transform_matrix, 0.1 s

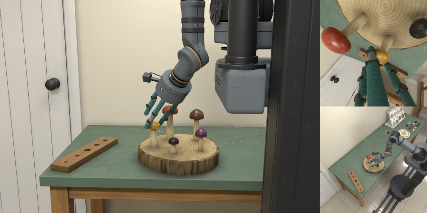R 454 376 966, 47 45 -76, -55 -52 -65, 53. Base. Camera -705 279 1274, 97 6 -22, 6 -100 0
matrix: 0.691 -0.549 0.470 0.454 -0.723 -0.525 0.449 0.376 0.000 -0.650 -0.760 0.966; gripper: 0.053
base: 0.000 0.000 0.000

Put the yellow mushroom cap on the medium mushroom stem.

matrix: 0.691 -0.549 0.470 0.454 -0.723 -0.525 0.450 0.376 0.000 -0.650 -0.760 0.965; gripper: 0.068
